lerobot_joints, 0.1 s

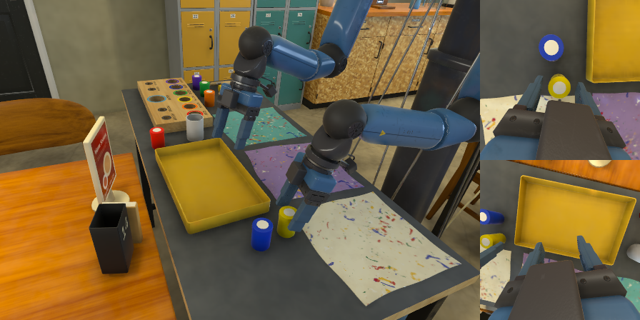R joints -18 15 97 1 -92 -4, 564 -48 132, 31 13 -94, 39 -92 0, 66. L joints -6 0 102 1 -82 -4, 507 164 56, 33 -6 -94, -18 -98 0, 66. Torso joints 717. Base. Camera 823 573 509, -36 -76 -54, -92 40 5
{"right_j1.pos": -18.5, "right_j2.pos": 14.9, "right_j3.pos": 96.9, "right_j4.pos": 1.3, "right_j5.pos": -92.4, "right_j6.pos": -4.5, "right_grip.pos": 70, "left_j1.pos": -6.3, "left_j2.pos": 0.0, "left_j3.pos": 101.8, "left_j4.pos": 1.4, "left_j5.pos": -82.2, "left_j6.pos": -4.3, "left_grip.pos": 70, "t1.pos": 716.6, "forward.pos": 0.0, "left.pos": 0.0, "turn_left.pos": 0.0}

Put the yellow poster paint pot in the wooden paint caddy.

{"right_j1.pos": -18.7, "right_j2.pos": 14.7, "right_j3.pos": 97.1, "right_j4.pos": 1.6, "right_j5.pos": -92.0, "right_j6.pos": -4.9, "right_grip.pos": 70, "left_j1.pos": -6.2, "left_j2.pos": 0.1, "left_j3.pos": 100.9, "left_j4.pos": 1.4, "left_j5.pos": -81.3, "left_j6.pos": -4.3, "left_grip.pos": 70, "t1.pos": 716.6, "forward.pos": 0.0, "left.pos": 0.0, "turn_left.pos": 0.0}
